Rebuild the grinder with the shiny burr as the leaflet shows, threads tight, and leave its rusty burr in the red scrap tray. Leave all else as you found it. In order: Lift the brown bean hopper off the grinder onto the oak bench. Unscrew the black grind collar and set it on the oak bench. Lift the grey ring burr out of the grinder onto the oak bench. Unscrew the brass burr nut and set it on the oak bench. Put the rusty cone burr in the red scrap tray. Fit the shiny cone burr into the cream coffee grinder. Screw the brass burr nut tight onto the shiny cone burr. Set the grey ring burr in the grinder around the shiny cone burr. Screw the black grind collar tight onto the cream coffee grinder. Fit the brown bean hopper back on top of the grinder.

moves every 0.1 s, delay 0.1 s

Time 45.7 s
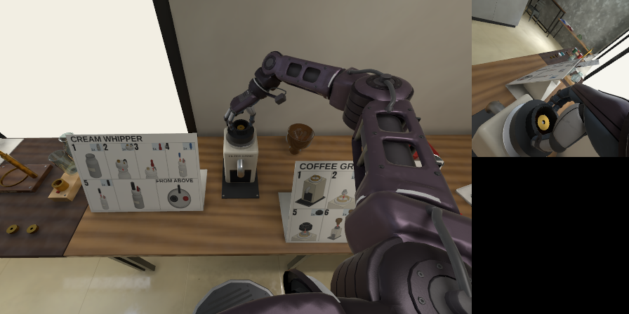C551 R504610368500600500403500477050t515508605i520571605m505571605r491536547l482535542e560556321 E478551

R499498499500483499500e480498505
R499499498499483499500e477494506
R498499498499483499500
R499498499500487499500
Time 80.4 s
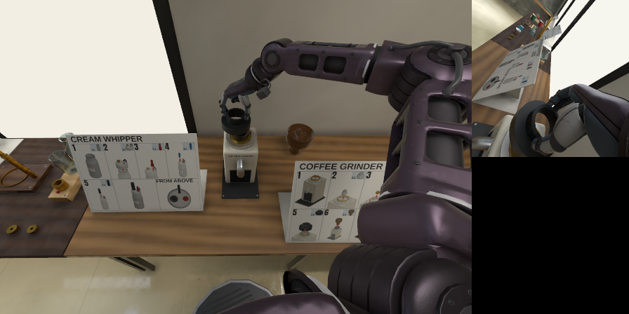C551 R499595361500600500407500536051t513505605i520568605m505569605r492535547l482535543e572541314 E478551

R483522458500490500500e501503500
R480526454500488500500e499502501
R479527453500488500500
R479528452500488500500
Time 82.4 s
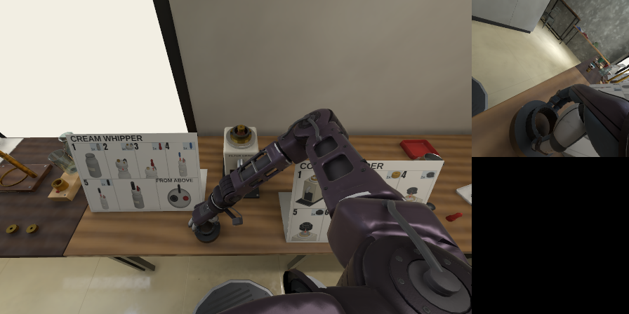C551 R474665304500600500405500470051t513505605i520568605m505569605r492535547l482535543e544576322 E478551

R500504500
R500502499
hold
hold
hold
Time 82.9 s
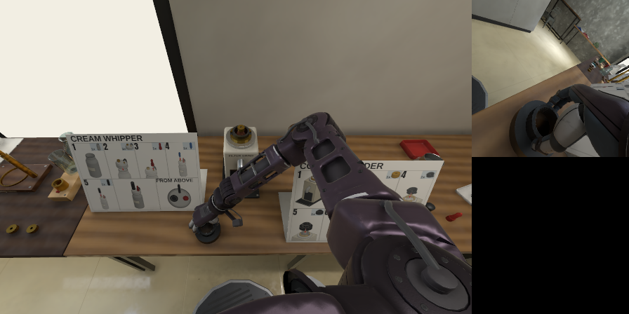C551 R474667304500600500405500470051t512505605i520569605m505569605r492535547l482535543e543578321 E478551

Rt500514499i499493499m500493499
Rt500499500i500499500m500499500
R499500500t500498500i500502500m500502500
Rt500497500i500504500m500504500
Rt500491500i500513500m500513500r500500501l500500501
Rt500490500i500513500m500512500r500499505l500500503
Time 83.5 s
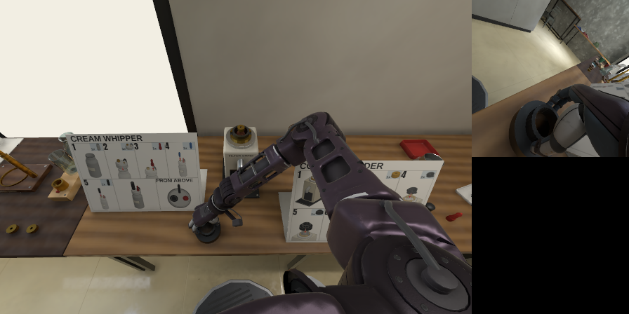C551 R474667304500600500405500470062t512500605i520574606m505575606r492535547l482535543e543577321 E478551

Rt500496500i500508500r500499504l500499503
Rl501498505
R500499499t500502500r500500502l501498503
hold
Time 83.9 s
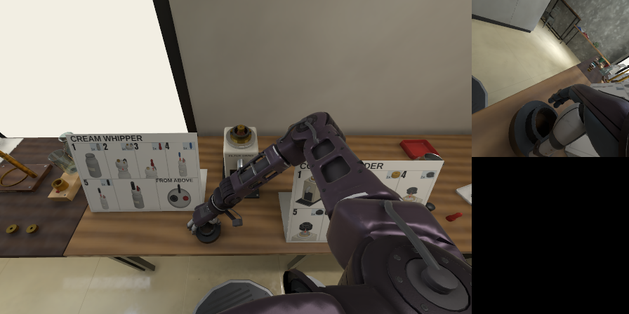C551 R474667304500600500405500470074t512496605i520583606m505583605r492534551l482533548e543577321 E478551

R500497499r500500502l500500501
R499495499r500500502l500500502
R499489499
R499483499r500500502
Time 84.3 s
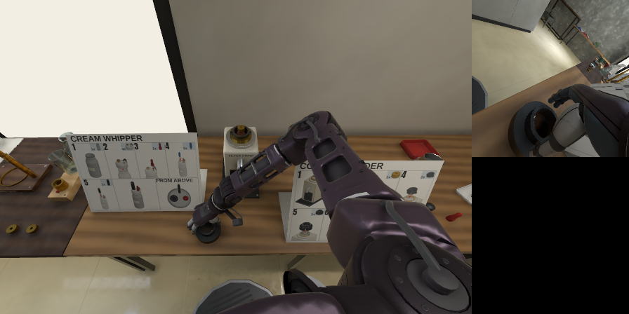C551 R474665304500600500404500470074t512496605i520582606m505583605r492534554l482533550e544576321 E478551

R501476502500502500500
R503472506500505500500
R506469513500509500500
R509468519500513500500e524482498
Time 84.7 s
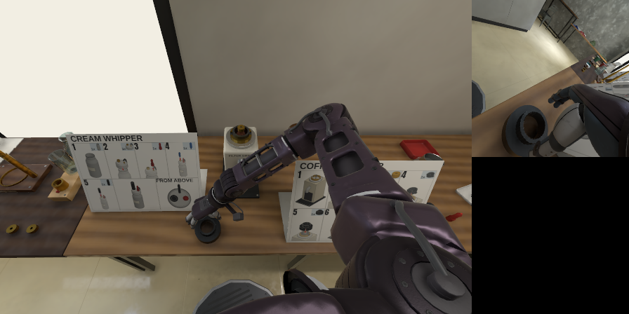C551 R475654307500600500403500477074t512496605i520582606m505583605r492534555l482533550e550571322 E478551

R511468525500516500500
R512468528500518500500
R513468529500519500500
R514468529500519500500
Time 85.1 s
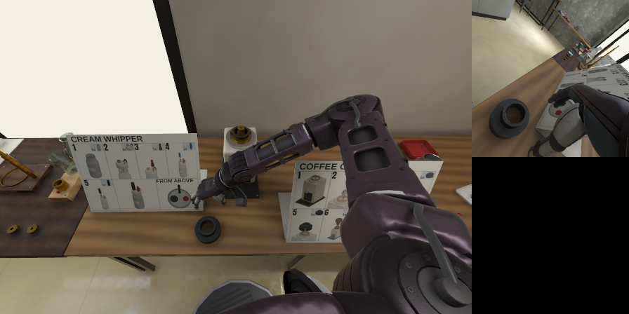C551 R480642318500600500400500500074t512496605i520582606m505583605r492534555l482533550e561565320 E478551

R513468529500519500500
R513467530500519499500
R513467530500519499500
R513468529500519500500
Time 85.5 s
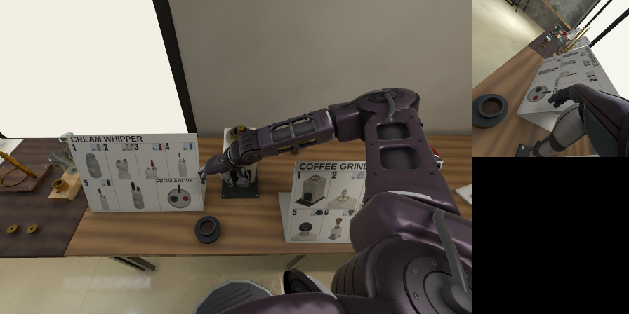C551 R485631329500600500403500523074t512496605i520582606m505583605r492534555l482533550e567560317 E478551

R513469529500520500500
R513469530500520500500
R514471532500519500500
R515473533500519500500
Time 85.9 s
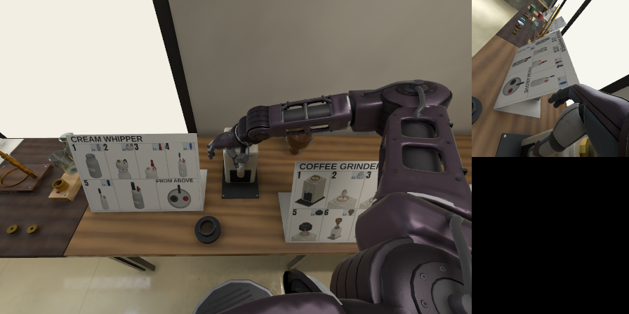C551 R492617342500600500414500551074t512496605i520582606m505583605r492534555l482533550e574554314 E478551

R515475534501519500500e504486497
R516477535501519499500
R516478536500519499500
R515480535500519500500
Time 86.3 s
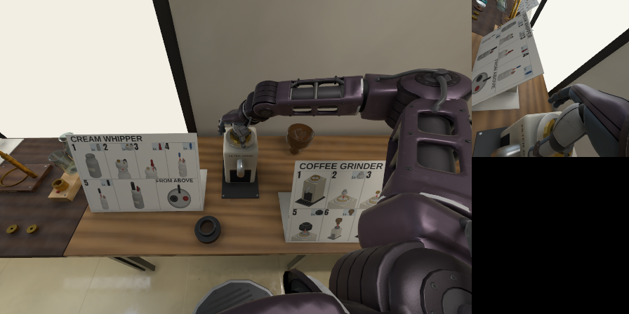C551 R498607357500600500431500572074t512496605i520582606m505583605r492534555l482533550e575549314 E478551

R513485530501516500500
R511493524501513500500
R507500515500509500500
R503504507
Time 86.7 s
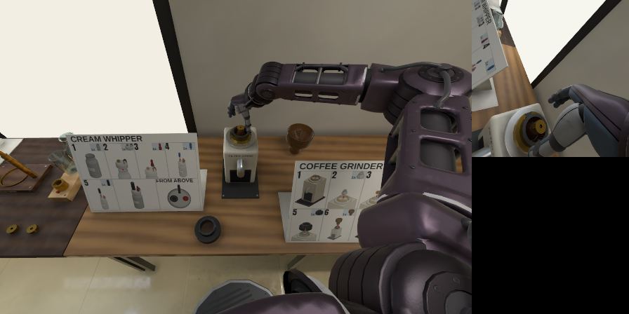C551 R503604367500600500446500584074t512496605i520582606m505583605r492534555l482533550e574548314 E478551

R500504502
hold
hold
R499500499
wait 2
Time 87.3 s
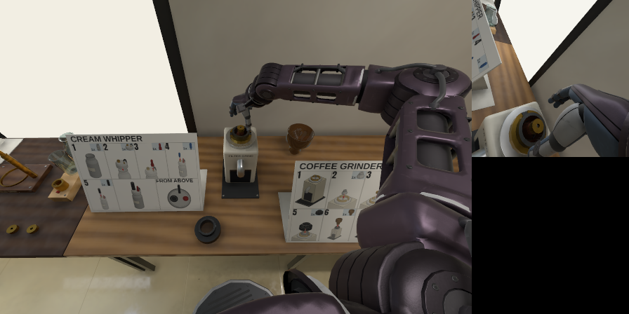C551 R503605368500600500446500584074t512496605i520582606m505583605r492534555l482533550e573549314 E478551

R500503498
R500507498
R500514499
R499520499
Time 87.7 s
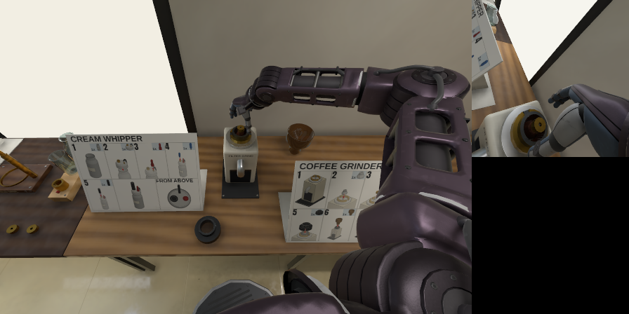C551 R503608368500600500446500584074t512496605i520582606m505583605r492534555l482533550e573550315 E478551

R499522499
R499519499
R500512499
R499507498
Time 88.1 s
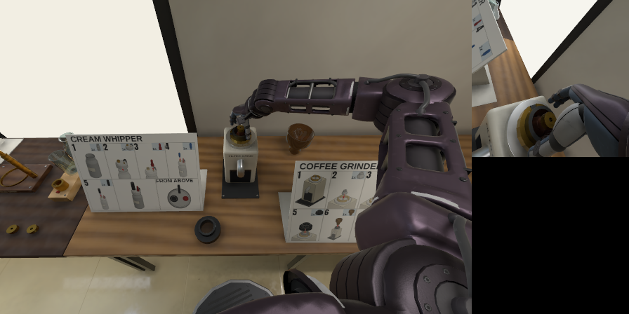C551 R503616368500600500446500584074t512496605i520582606m505583605r492534555l482533550e572554315 E478551

hold
hold
hold
Rt500505500i500496500m500495500
hold
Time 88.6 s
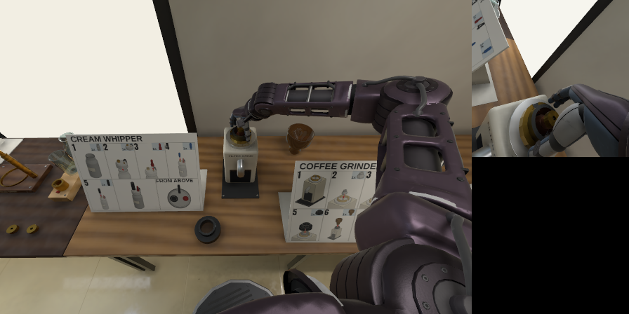C551 R503617368500600500446500584074t512496605i520582606m505583605r492534555l482533550e572554315 E478551

Ri500496500m500495500
Rt500504500i500496500m500495500
Rt500504500i500496500m500495500
Rt500504500i500496500m500495500
Rt500504500i500496500m501500500
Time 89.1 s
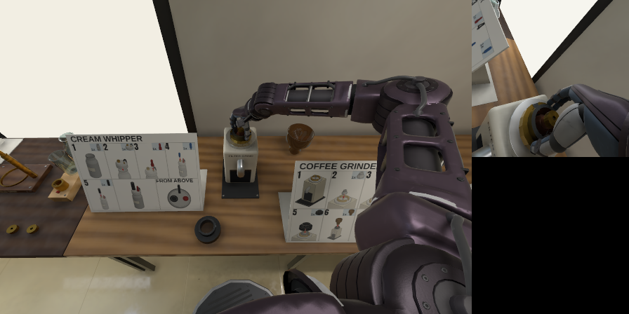C551 R503617368500600500446500584059t513504605i520575606m505576605r492534555l482533550e572554315 E478551

Rt500504500i500496500
Rt500499500i500496500
Rt500501500i499500500m500499500
Rt500509500i499496500m499495500r500500499l500500499
Rt501519499i499492500m499491499r500500497l500500498
Rt502524497i499488499m499489498l501500498
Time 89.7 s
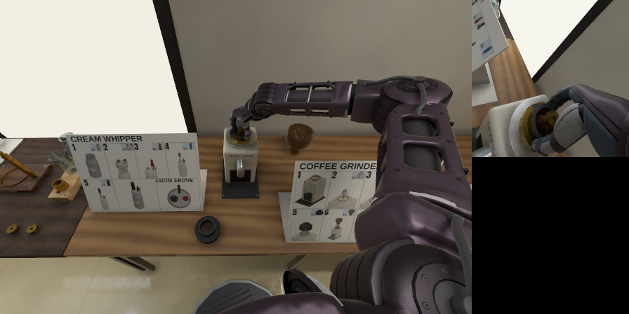C551 R503617368500600500446500584054t512507605i520572606m505574605r492534555l482533550e572554315 E478551

Rl501500498
R500498499t501523496i499486498m500490498r500500498l501500498
R500494499r500500498l500500498
R500488499i499486499r500500498l500500498
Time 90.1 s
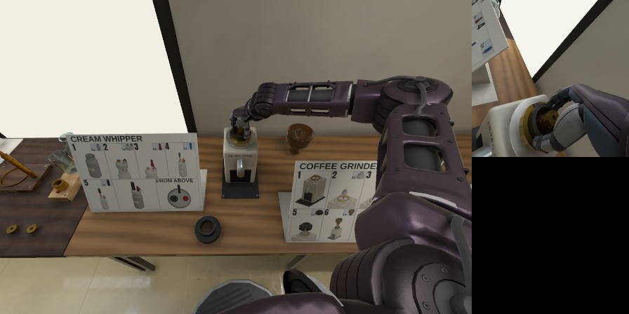C551 R504616367500600500446500584051t512508605i520571605m505572605r492534551l483533547e572554315 E478551

R499480499r500500498l500500498e501489499
R499473499
R499468498r500500498l500500498
R499467496
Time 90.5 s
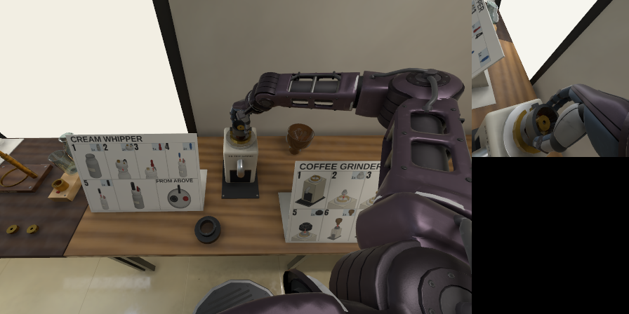C551 R503607368500600500446500584051t512508605i520571605m505572605r492534549l482533545e573550314 E478551

R499470492
R500475483
R500482471m501490499r499501499l500501499
R500489458
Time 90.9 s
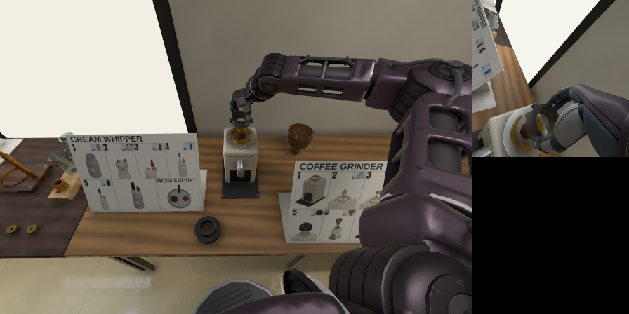C551 R504598363500600500446500584051t512508605i520571605m505572605r492534548l482533544e575547313 E478551

R500495447e518497487
R500501443
R500507445r500501499l500501500
R501518452
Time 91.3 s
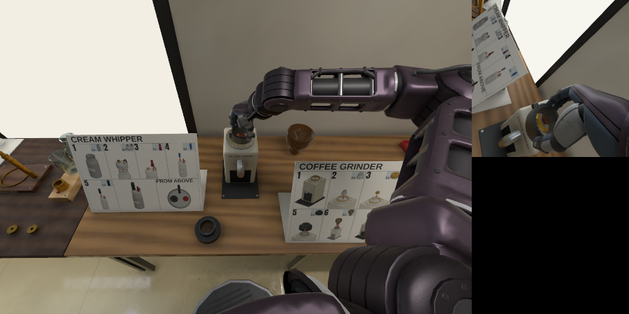C551 R504598341500600500446499584051t512508605i520571605m506573605r491535547l482534543e583547308 E478551

R502530461
R503542469
R503549474e500520502
R503552477
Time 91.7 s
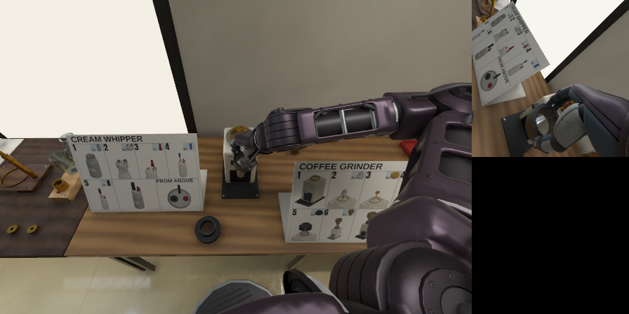C551 R505610329500600500447500585051t512508605i521571605m506573605r491536547l482535543e584552307 E478551

R503554478
R504554478
R504554478
R504553478e492530500
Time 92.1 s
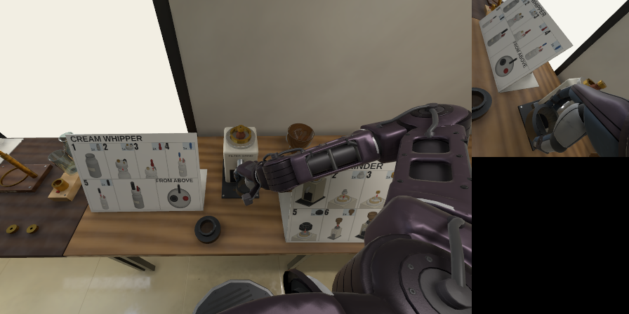C551 R507634320500600500446500584051t512508605i521571605m506573605r491536547l482535543e582565307 E478551

R504553478e489531499
R504552480e489531498
R503551482e489531497
R502547486e488529496
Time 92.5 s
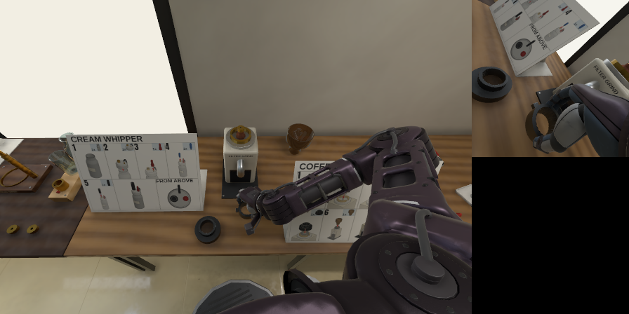C551 R508654313500600500446500584051t512508605i521571605m506573605r491536547l482535543e579574307 E478551

R501540491e489525496
R500532495e491519497
R500523498
R500513499t503522496r500501500
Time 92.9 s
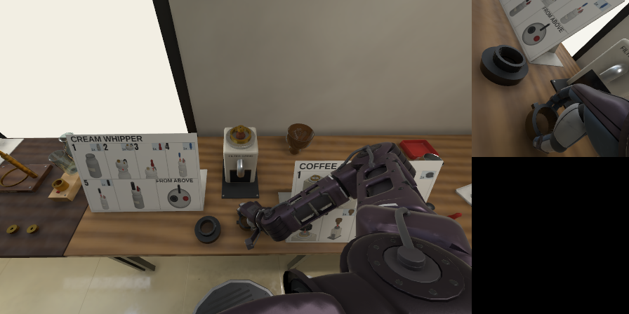C551 R509669309500600500446500584051t512508605i521571605m506573605r491536547l482535543e574585306 E478551

R499506500
R499502500
hold
hold
Rt501512499i499493499m500495499
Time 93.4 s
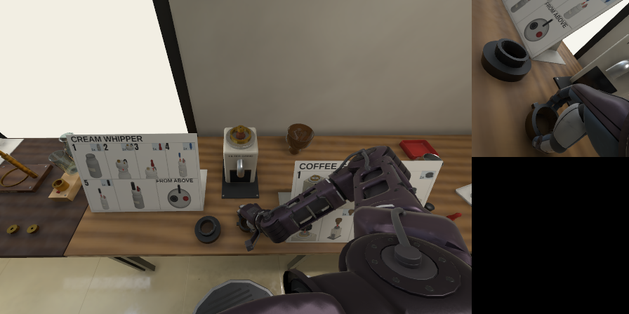C551 R509672310500600500446500584051t513508604i521571605m506572605r492536547l482535543e573587306 E478551

Rt499500500i500499500m500499500
Rt500498500i500502500m500502500
Rt500496500i500504500m500504500
Rt500491500i500510500m500510500r500500501l500500501
Ri500508500m500508500r500500503l500500503
R499500499t500495500i499503500m500503500r500499503l500499503
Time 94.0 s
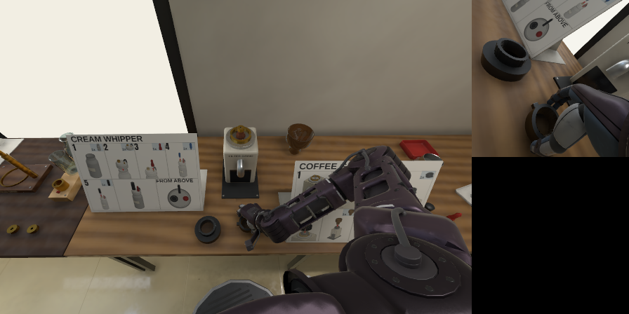C551 R509672310500600500446500584069t513499604i521581605m506581605r492536548l481535544e573587306 E478551

Rt500499500m500499500r500498506l501498504
Rt500501500r500499503l500499503
Rr500500503l500500502
R499497500t500501500r500500502l500500501
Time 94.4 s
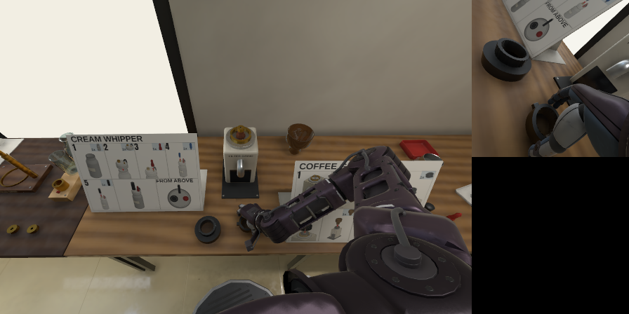C551 R509672309500600500446500584069t513498604i520580605m506580605r492535553l482533548e573587306 E478551

R499494500l501500501
R500489500
R500483499500501500500r500499501
R501475502500502500500l500500501
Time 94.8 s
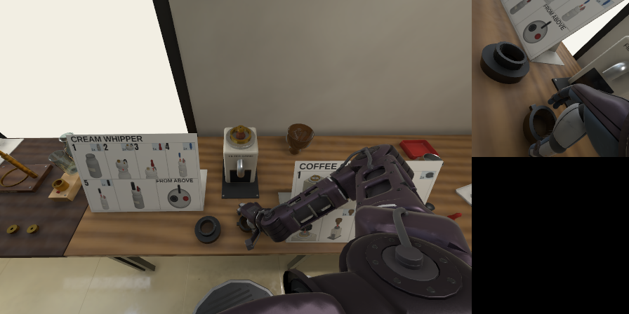C551 R509668309500600500447500585069t513499604i520580605m506580605r492534555l482533549e575585306 E478551

R504468507500505500500e511480502
R509463513500509500500
R513460519500513499500l500499501
R516458524500515499500
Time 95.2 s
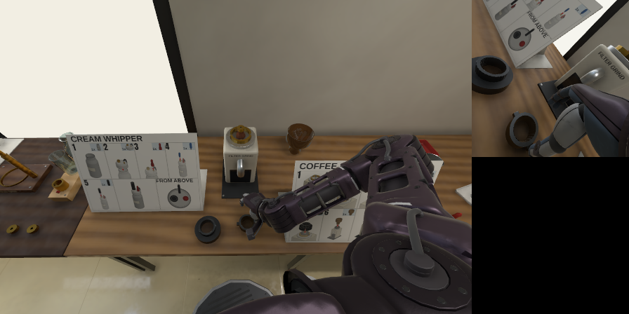C551 R512654314500600500457500590069t513499604i520580605m506580605r492534555l482533550e581576306 E478551

R518457527500517500500
R519456528500518500500
R519455528500519500500e515473492
R518455528500519500500
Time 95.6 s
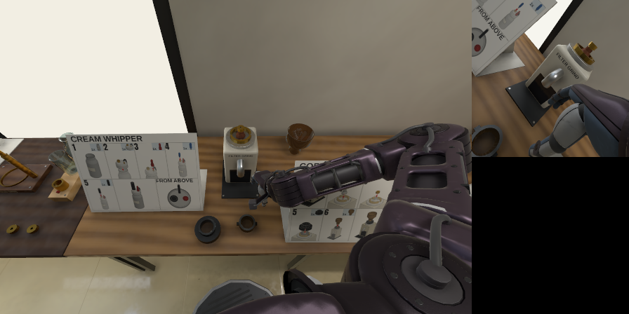C551 R519639324500600500476500597069t513499604i520580605m506580605r492534555l482532551e586568303 E478551

R517455529500519499500
R512458529500518499500
R504462530500518499500
R492467532500518500500
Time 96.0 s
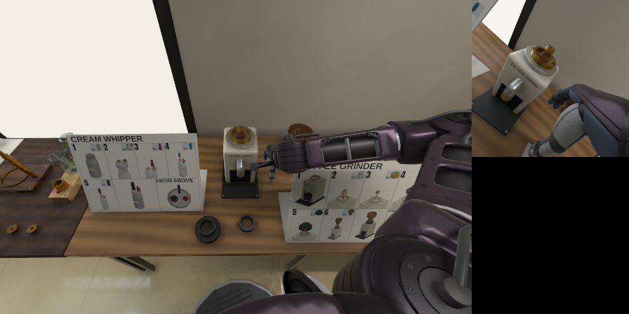C551 R525620337500600500505500600069t513499604i520580605m506580605r492534555l482532551e589559302 E478551

R480470535500518500500
R472471538501518499500e451447535
R469471539501519499500e445447530
R468472538501519499500e442454523
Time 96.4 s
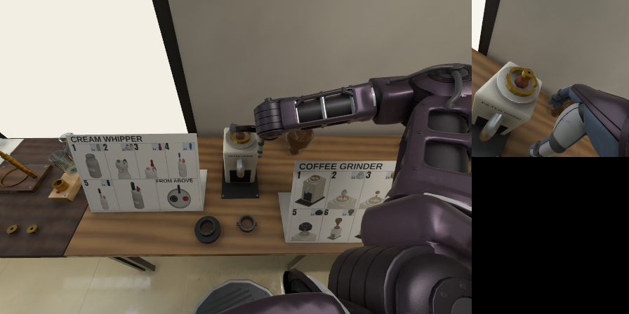C551 R516609352500600500530500595069t513499604i520580605m506580605r492534555l482532551e572542314 E478551

R469474536500518500500e442460516
R472479532500516500500e447468510
R477487525501513500500e458481506
R484496517501509500500e471495505
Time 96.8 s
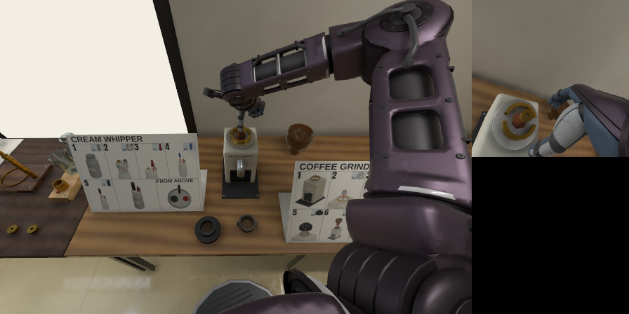C551 R506601364500600499549501587069t513499604i520580605m506580605r492534555l482532551e555531319 E478551

R492502509
R497504503
R499503499
hold
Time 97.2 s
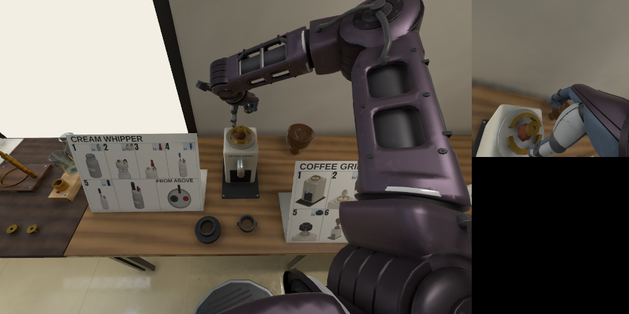C551 R504601368500600500554500584069t513499604i520580605m506580605r492534555l482532551e547530320 E478551

hold
hold
R500503499t500505500i500496500m500495500
R500507499t500513500i500488500m500488500
R500514498m500488500
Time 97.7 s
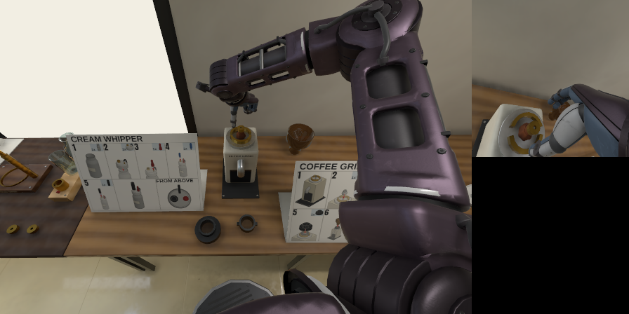C551 R503602368500600500554500584063t513501604i520577605m505577605r492534555l482532551e547531321 E478551

R500520498t500511500i500489500m500489500
R500522498t500503500i500499500m500498500l501500499
R500518499t500510499i500496500m500495499r500500498l501501498
R500512499t500501500i500498500m500498500r500500501l501500500
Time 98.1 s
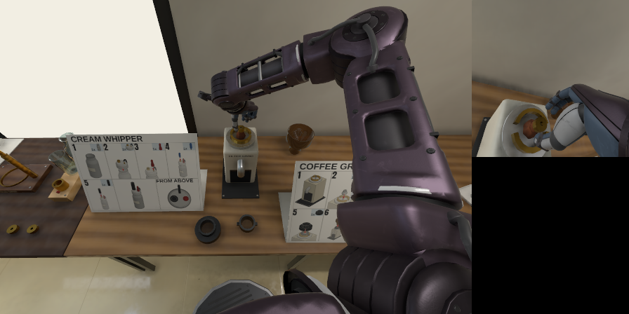C551 R504609368500600500554500584041t513513605i520566606m505566605r492534555l482532550e546534322 E478551

R499506498t500508499i500493499m500494499r500500499l500500499
R499502498t500499500i500499500m500500501r500500501l500500501
Rt500498500m500501500
hold
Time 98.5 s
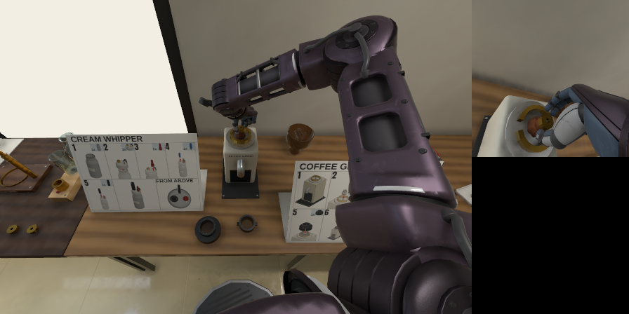C551 R504613368500600500554500584032t513518604i520563605m505563605r492534555l482533550e545536322 E478551

hold
hold
Rt500505500i500494500m500495500
hold
Ri500494500m500495500
